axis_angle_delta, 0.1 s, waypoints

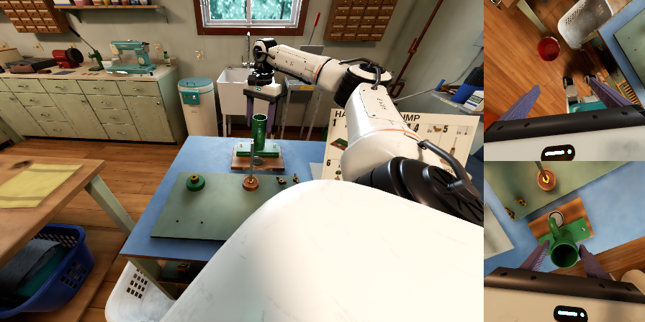R 421 -619 151, 0 0 -100, 100 -3 0, 76. L 338 158 288, 0 0 -100, 0 -100 0, 128. Base. Head -55 40. Camera 119 -69 494, 44 -62 -65, -82 -58 0

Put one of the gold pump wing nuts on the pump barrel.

right position: 0.0 0.1 1.1; rotation: -0.90 0.26 -0.35 0.3
left position: 0.0 0.0 -0.1
base: 0.0 0.0 0.0
head: 0.5 0.0
